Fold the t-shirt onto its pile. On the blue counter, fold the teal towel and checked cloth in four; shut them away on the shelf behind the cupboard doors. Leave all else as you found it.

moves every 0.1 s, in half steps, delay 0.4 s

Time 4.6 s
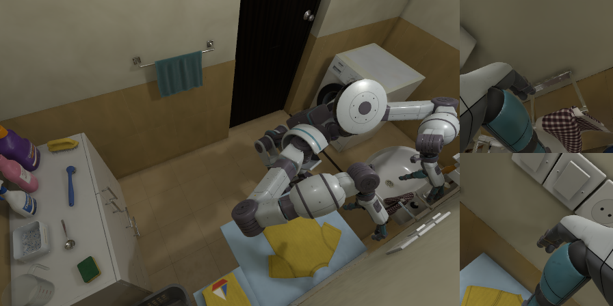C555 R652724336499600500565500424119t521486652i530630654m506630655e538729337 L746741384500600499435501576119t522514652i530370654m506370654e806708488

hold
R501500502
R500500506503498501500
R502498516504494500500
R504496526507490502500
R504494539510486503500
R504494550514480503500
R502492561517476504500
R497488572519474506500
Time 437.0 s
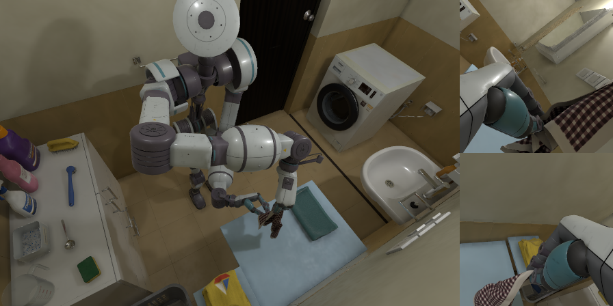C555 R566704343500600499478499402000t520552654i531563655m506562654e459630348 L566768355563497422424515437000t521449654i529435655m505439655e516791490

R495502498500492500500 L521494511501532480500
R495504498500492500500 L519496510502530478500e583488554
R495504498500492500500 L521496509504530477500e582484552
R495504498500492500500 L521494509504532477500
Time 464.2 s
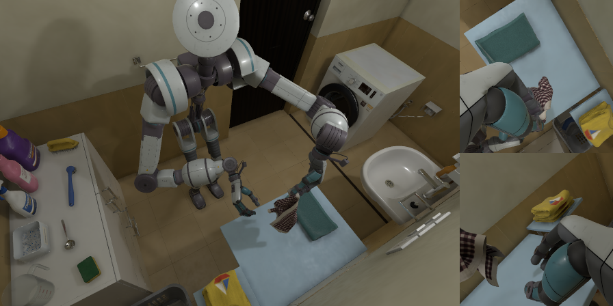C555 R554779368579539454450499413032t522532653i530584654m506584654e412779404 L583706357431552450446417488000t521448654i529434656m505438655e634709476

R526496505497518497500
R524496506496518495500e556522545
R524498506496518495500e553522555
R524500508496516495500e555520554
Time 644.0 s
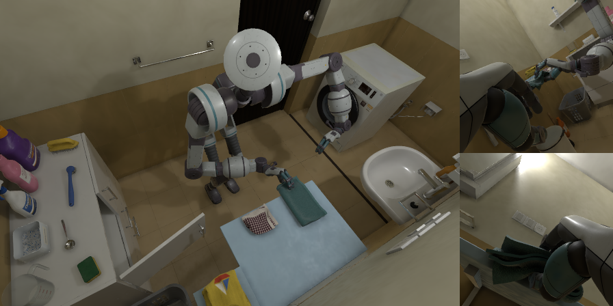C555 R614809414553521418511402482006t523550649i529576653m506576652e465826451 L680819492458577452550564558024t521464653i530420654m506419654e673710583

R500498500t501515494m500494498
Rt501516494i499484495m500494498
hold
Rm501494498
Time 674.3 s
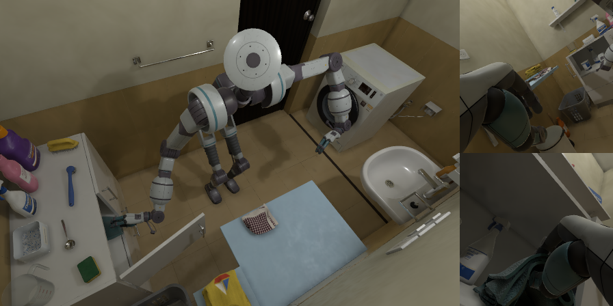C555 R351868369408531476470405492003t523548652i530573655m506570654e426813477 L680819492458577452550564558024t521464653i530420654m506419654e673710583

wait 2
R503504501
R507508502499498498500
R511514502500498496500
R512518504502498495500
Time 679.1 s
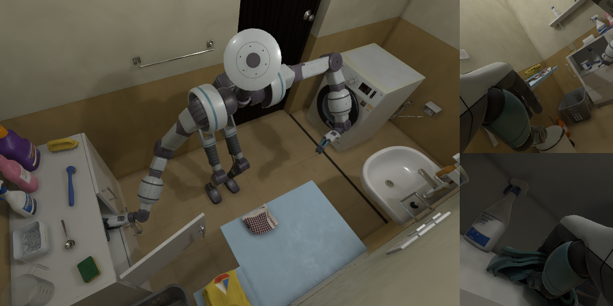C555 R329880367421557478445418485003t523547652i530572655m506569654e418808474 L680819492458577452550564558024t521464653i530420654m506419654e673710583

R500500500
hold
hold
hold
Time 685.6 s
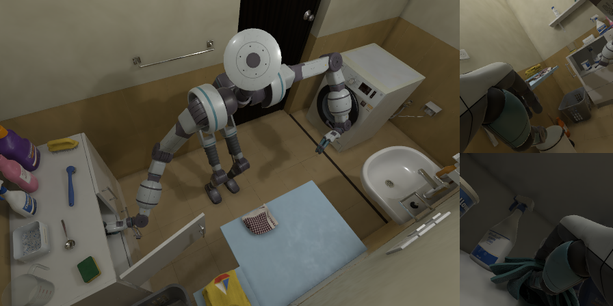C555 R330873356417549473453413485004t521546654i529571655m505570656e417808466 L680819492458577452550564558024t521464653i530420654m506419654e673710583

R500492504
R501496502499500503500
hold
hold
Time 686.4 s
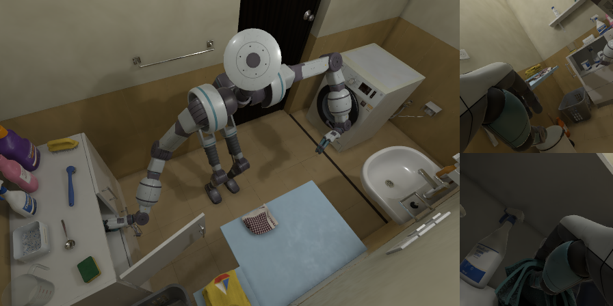C555 R331867358413540470462408487004t521546654i529571655m505570656e415807469 L680819492458577452550564558024t521464653i530420654m506419654e673710583

R500506500502500499500
R500510500501500497500
R500516500502500495500
R499520503502500495500
R498522507503500492500
R495522510503502492500
R491518516503502492500
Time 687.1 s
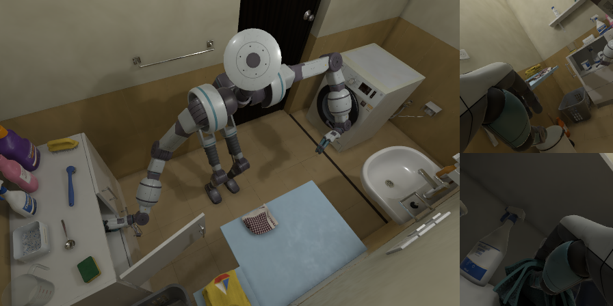C555 R331868358414541471461409487004t521546654i529571655m505570656e416807469 L680819492458577452550564558024t521464653i530420654m506419654e673710583

R491514521502502493500
R490510523502502493500
R490510523502502493500
R490510523503502492500
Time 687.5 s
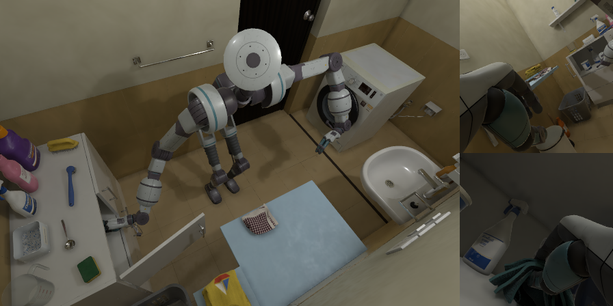C555 R330873360416546472456411485004t521546654i529571655m505570656e416807469 L680819492458577452550564558024t521464653i530420654m506419654e673710583

R490512525503502492500
R490512523502502493500
R491512523
R491512521502502495500
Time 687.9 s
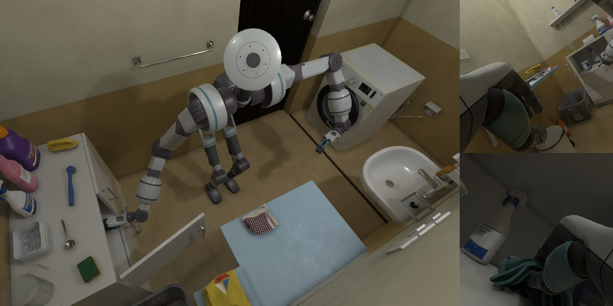C555 R328875365418551474452414484004t521546654i529571655m505570656e416807472 L680819492458577452550564558024t521464653i530420654m506419654e673710583

R493512520502502495500
R493508515502500495500
R494506513500500496500
hold
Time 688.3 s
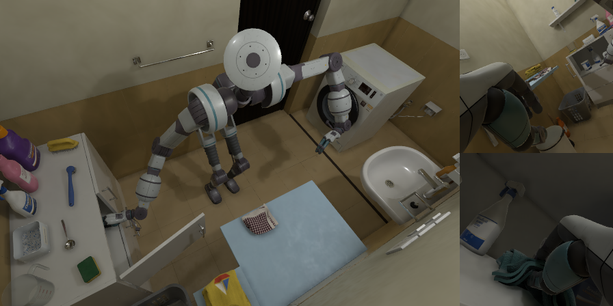C555 R326878370420554475448416484004t521546654i529571655m505570655e415806476 L680819492458577452550564558024t521464653i530420654m506419654e673710583

hold
hold
hold
R505502502
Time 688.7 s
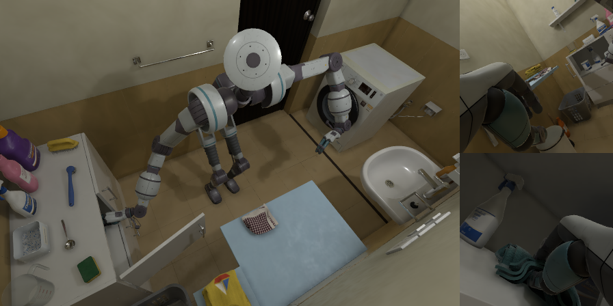C555 R325879373422557476445418483004t521546654i529571655m505570655e415806478 L680819492458577452550564558024t521464653i530420654m506419654e673710583

R510502505500498500500
R516502509
R519500510500496500500
R523502510500496500500
R524502512500494500500
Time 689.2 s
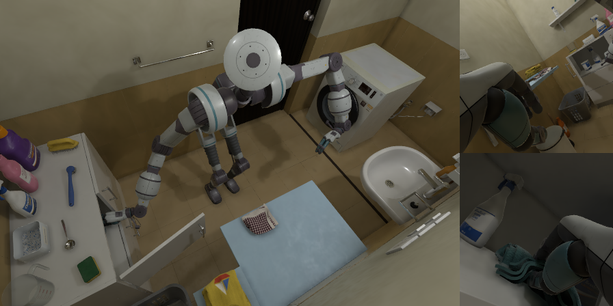C555 R326880373422557476445418483004t521546654i529571655m505570655e415806478 L680819492458577452550564558024t521464653i530420654m506419654e673710583

R526502512500494500500
R523500510
R518502508500496500500
R513500506
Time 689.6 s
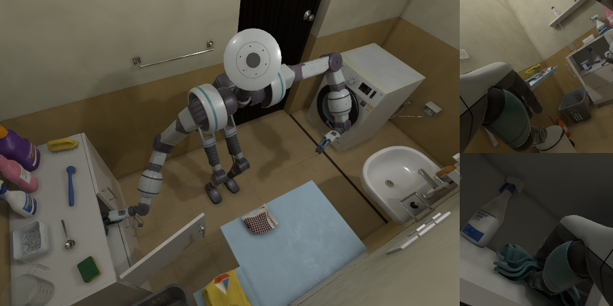C555 R330880375422557474446418482004t521546654i529571655m505570655e416806482 L680819492458577452550564558024t521464653i530420654m506419654e673710583

R506500504
R503500501
hold
hold
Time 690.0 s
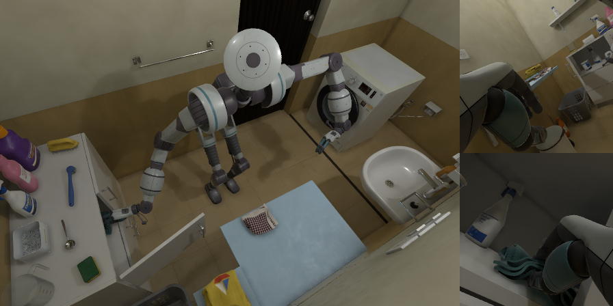C555 R334880377423557471447418480004t521546654i529571655m505570655e417805487 L680819492458577452550564558024t521464653i530420654m506419654e673710583

R497502499501502497500
Rt503526490i500484494m501492496
R497498499t501509496i501497497m500501498
R497496499t500492498i501509499m500510499
R497494499t500488499i500511499m500512499
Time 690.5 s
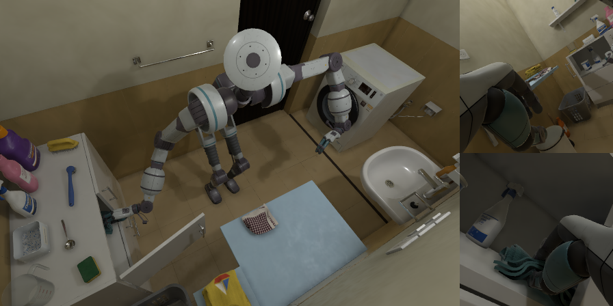C555 R335880377423557471447418480004t521546654i529571655m505570655e417805487 L680819492458577452550564558024t521464653i530420654m506419654e673710583

R497494499t500486499i500511500m501511500
R497496499m500506500
R497496499t500497500i500502500m500501500
R499496498i500499500
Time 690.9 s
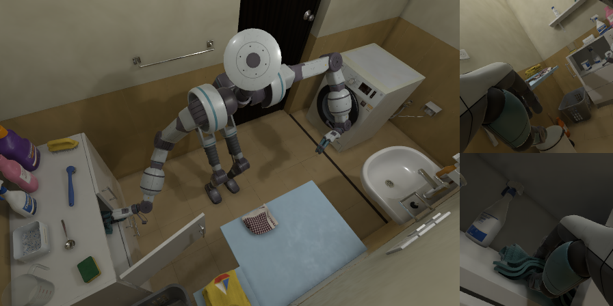C555 R334880377423558472446419480012t521543653i530575654m505575654e417805487 L680819492458577452550564558024t521464653i530420654m506419654e673710583

R500496500
R510498503t500501500
R523498509
R537500514
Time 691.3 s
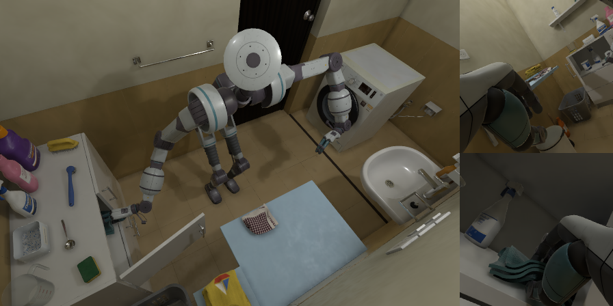C555 R333879377423558472446419480030t521533653i530584654m506583654e417805488 L680819492458577452550564558024t521464653i530420654m506419654e673710583

R547498516
R554494518499502498500
R557486515501504497500
R556476513502504495500t501505499i500497499m500499499e501490532
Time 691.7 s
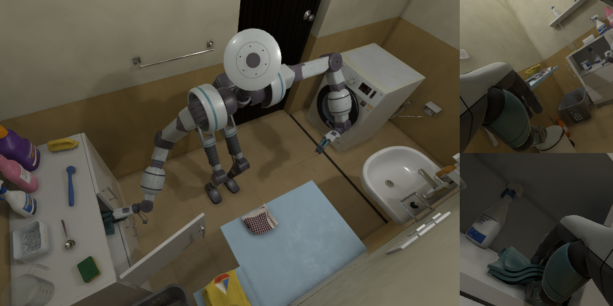C555 R336878378424558472446419480029t521533653i530582654m506582654e417805489 L680819492458577452550564558024t521464653i530420654m506419654e673710583

R553468510502504493500t501509498i500495499m500497499e488482530
R548462508503506490500t500500501i500500501m500500501e485480527
R547462506503506490500t500499501i500501501m500500501e477476519
R538452498503506490500t499495501i500503501m500502501e476478516
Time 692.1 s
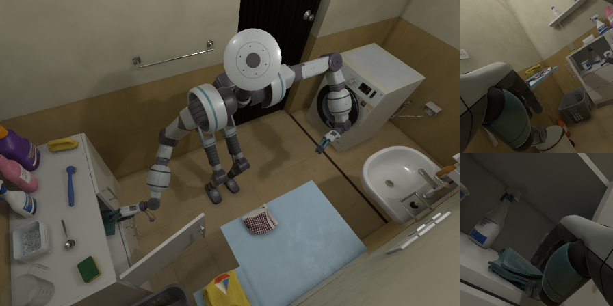C555 R348876381424559474444420480029t521533653i530582654m506582654e422806496 L680819492458577452550564558024t521464653i530420654m506419654e673710583

R530448495503506490500t500498500e489486515
R522442491503506490500e497492514
R519440493503506492500e497492510
R516440492503506492500e497494508
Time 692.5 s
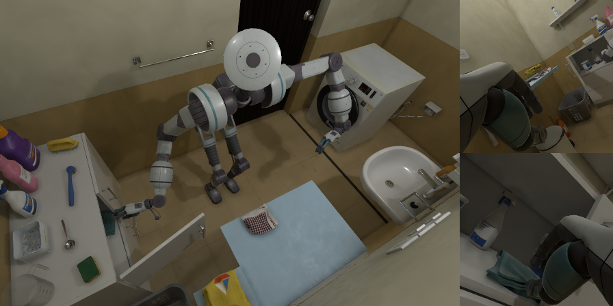C555 R358868383427564477439423481025t521536653i530581655m506582655e419802502 L680819492458577452550564558024t521464653i530420654m506419654e673710583

R515438490503506490500e497496503
R517438489503506490500e496498500
R517438489501506491500e497498497
R515444490502506493500e496500495
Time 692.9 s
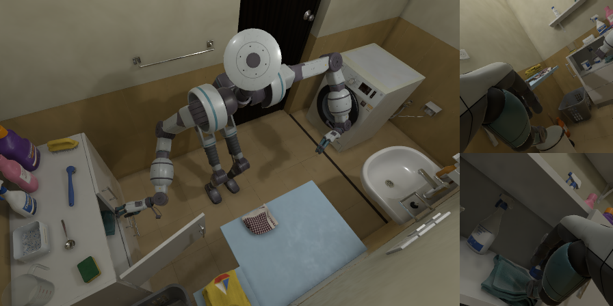C555 R363856381430569482433428482028t521534653i530582655m506582655e417799504 L680819492458577452550564558024t521464653i530420654m506419654e673710583

R514448491502506493500e497500493
R512458493502504495500e497502493
R509468495500502496500e497502493
R503484497501502497500e499502496
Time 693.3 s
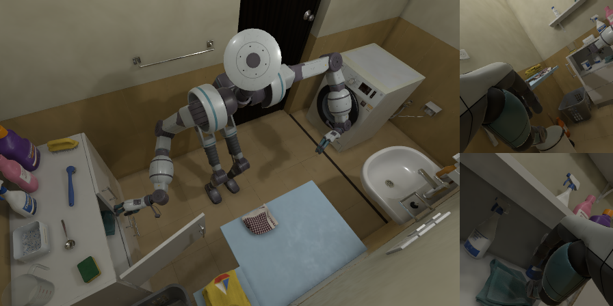C555 R366844379435574485427433484028t521534653i530582655m506583655e416798505 L680819492458577452550564558024t521464653i530420654m506419654e673710583

Re499500496
hold
hold
R493508498502500499500t500498500i500502500m500501500
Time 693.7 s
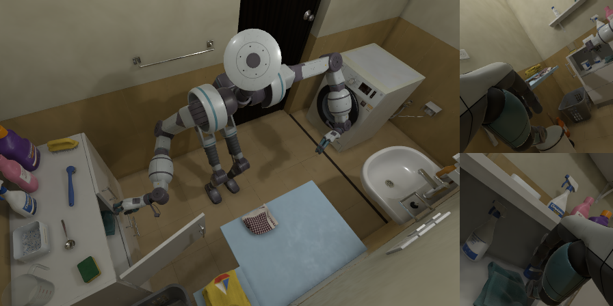C555 R369836378437577488425436485028t521534653i530582655m506583655e416798504 L680819492458577452550564558024t521464653i530420654m506419654e673710583

R485516495506502498500t500495500i500505500m500505500
R476526488507504497500t500491500i500508500m500508500
R471532485512504498500t500489500i500510500m500510500
R466538483514504497500t500488500i500511500m500511500e485504465
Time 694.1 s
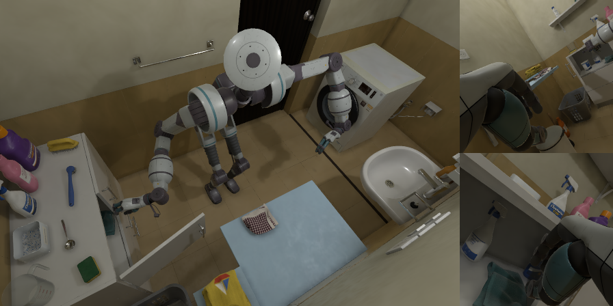C555 R368836378437577488424436485028t521534653i530582655m506583655e416798503 L680819492458577452550564558024t521464653i530420654m506419654e673710583

R464540484513504495500t500488500i500512500m500511500e483502461
R461540483513504495500t500488500i500512500m500512500
R462542484515504494500t500489500i500511500m500511500
R461540483516504496500t500491500i500509500m500509500
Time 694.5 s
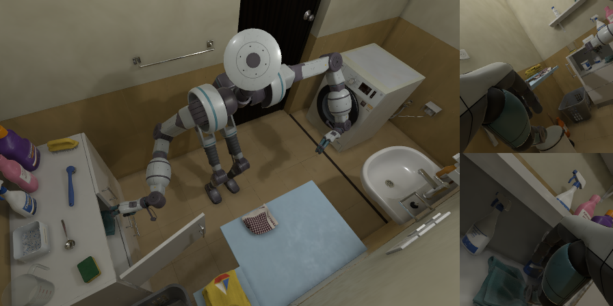C555 R363842376438579495423439483046t521525653i530591655m506591655e415800499 L680819492458577452550564558024t521464653i530420654m506419654e673710583

R461540483516506496500
R459536481515504494500e484500453
R456534480517504494500e480496452
R454526481518504495500e479494450
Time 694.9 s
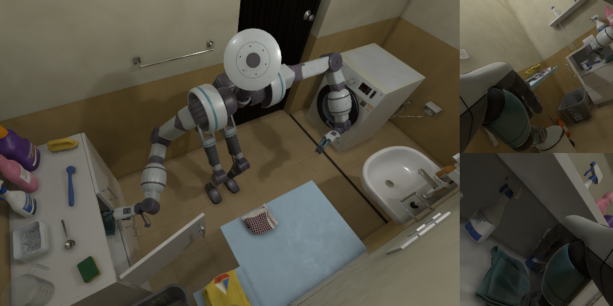C555 R356850373441581505420443479074t521511653i530606655m506606655e412800491 L680819492458577452550564558024t521464653i530420654m506419654e673710583

R456524480518504495500e483494449
R454520481519504495500
R454520481519504495500
R455520483519504493500
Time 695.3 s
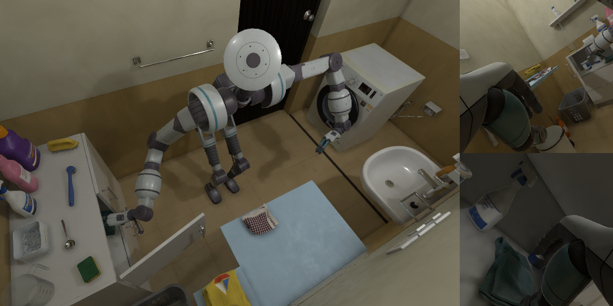C555 R347858370444581517418449475082t521507653i530609655m506609655e409801481 L680819492458577452550564558024t521464653i530420654m506419654e673710583

R455520483519502493500
R454520481519502495500
R454522481518504495500
R455522483517504494500
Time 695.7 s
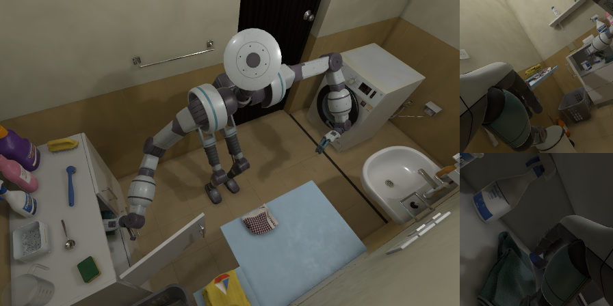C555 R338863366448580530415455471082t521507653i530609655m506609655e406799469 L680819492458577452550564558024t521464653i530420654m506419654e673710583

R458520484515502490500
R462518484515502488500
R467516487510500488500e487484456
R475512490507500489500
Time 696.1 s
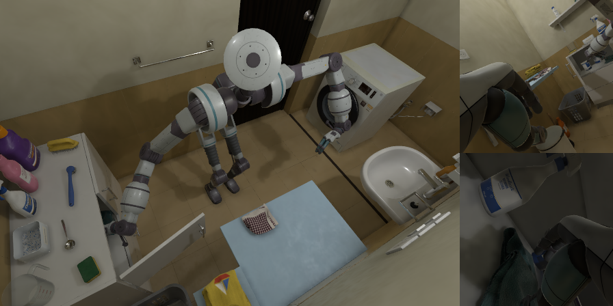C555 R329868363452577542413463468082t521507653i530609655m506609655e404798457 L680819492458577452550564558024t521464653i530420654m506419654e673710583

R483510494505500492500
R490504495502500495500
hold
hold
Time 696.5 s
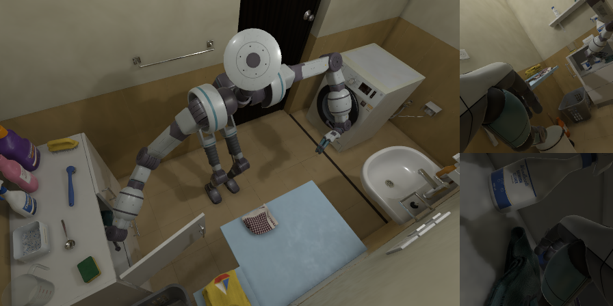C555 R321872360459576550410474466082t521507653i530609655m506609655e402795446 L680819492458577452550564558024t521464653i530420654m506419654e673710583

hold
hold
Re517516500
Re535532497
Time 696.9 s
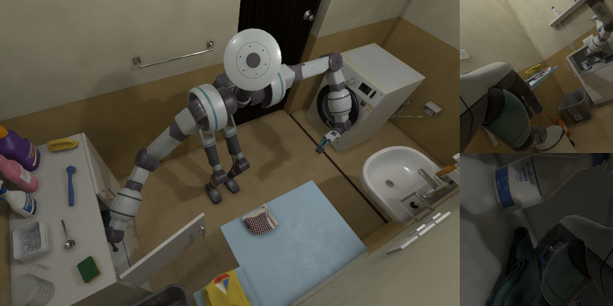C555 R320873360461577551409477465082t521507653i530609655m506609655e401794443 L680819492458577452550564558024t521464653i530420654m506419654e673710583

R502502499e547540495
Re548538490
Re541532491
hold
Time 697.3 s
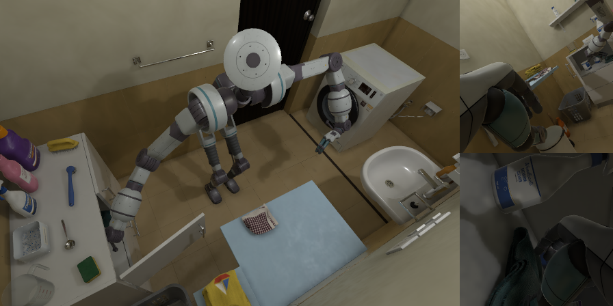C555 R320872360461577551409477465082t521507653i530609655m506609655e402795443 L680819492458577452551564558024t521464653i530420654m506419654e673710583

hold
hold
hold
R497504499503500497500
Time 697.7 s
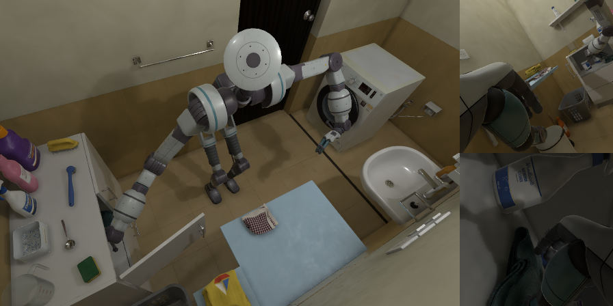C555 R320873360462577551409478465082t521507653i530609655m506609655e411802441 L680819492458577452550564558024t521464653i530420654m506419654e673710583

R497508499504500494500
R495508498505502492500
R495510498505502492500
R494508496505500492500
R496510500505500492500
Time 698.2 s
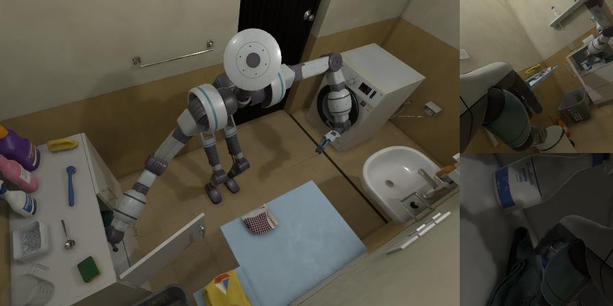C555 R320873360462577552409478465082t521507653i530609655m506609655e412802441 L680819492458577452550564558024t521464653i530420654m506419654e673710583

R495508498505500492500
R495508498505500492500
hold
R498502501501500497500
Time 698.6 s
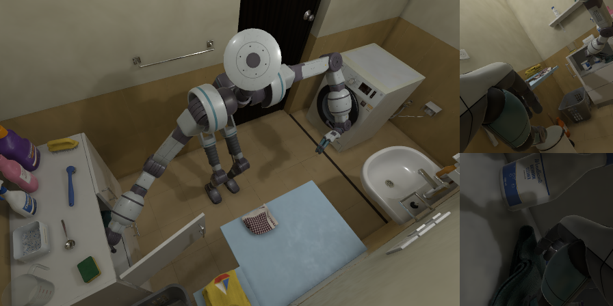C555 R319875359466577555408485465082t521507653i530609655m506609655e411801437 L680819492458577452550564558024t521464653i530420654m506419654e673710583

hold
R500500500
hold
R500502500
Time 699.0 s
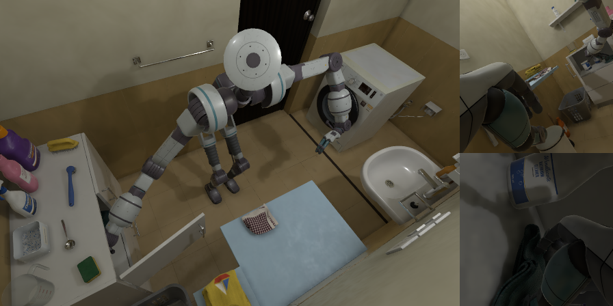C555 R318877359470576558407491464082t521507653i530609655m506609655e411800433 L680819492458577452550564558024t521464653i530420654m506419654e673710583

R500504500
R500506500
R500508500
R500508500
R500510500
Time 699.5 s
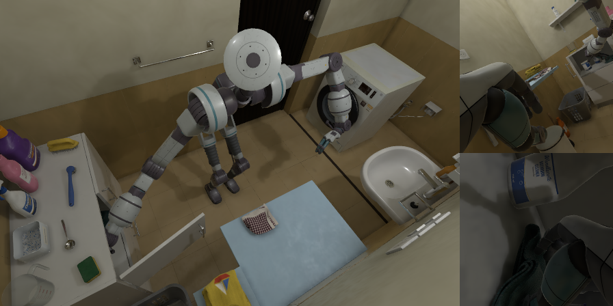C555 R318877359471576558407491464082t521507653i530609655m506609655e411800433 L680819492458577452550564558024t521464653i530420654m506419654e673710583

R500510500501500497500
R500510500
R500508500
R500510500t501500500
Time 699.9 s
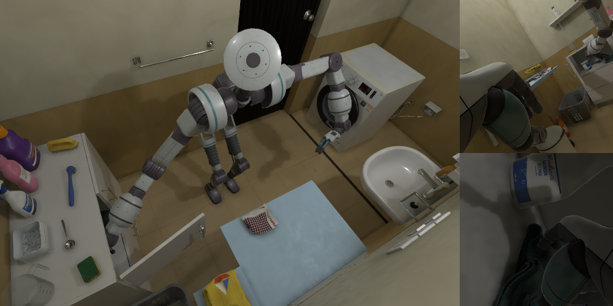C555 R318878359471576558407491464082t521507653i530609655m506609655e411800433 L680819492458577452550564558024t521464653i530420654m506419654e673710583

R500510500
R500510500i500499500
R500500500
Rt503499501
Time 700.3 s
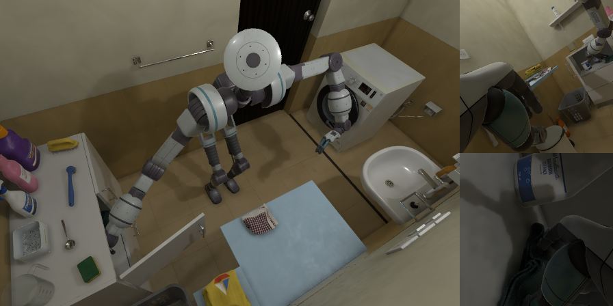C555 R318880359472576558407493464082t521507653i530610655m506609655e411799431 L680819492458577452550564558024t521464653i530420654m506419654e673710583

hold
hold
hold
Rt503499500
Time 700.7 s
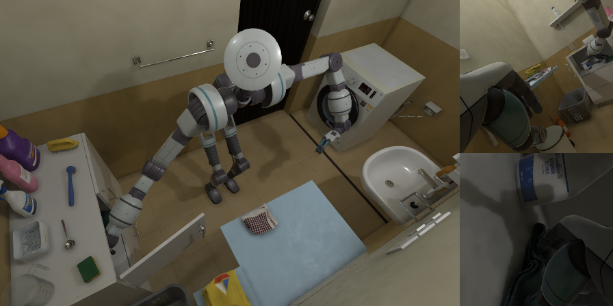C555 R318881359472576558407493464082t520507653i529610655m506609655e412799430 L680819492458577452550564558024t521464653i530420654m506419654e673710583

Rt502500500m500499500
Rt502499500i501500500m500501500
R498502501t501491500i501508501m500508500
R496502500t501483499i500515500m500517500
Rt501482499i500516500m500520500
R497504499t502484497i500511498
R497504499t502488497i500511497
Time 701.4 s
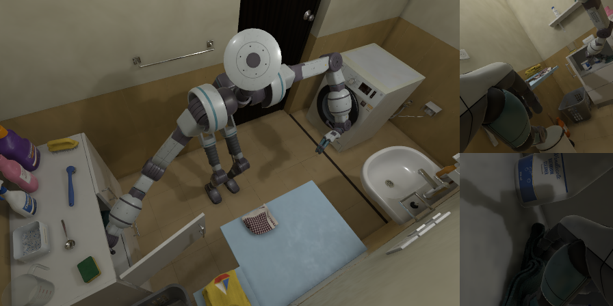C555 R318880359472576558407493464082t521507654i530609655m506609655e411799431 L680819492458577452550564558024t521464653i530420654m506419654e673710583

R496502500t503491497i500509497
R497502499t503493497
R497502499500502500500t503495498
R497502499i501503499
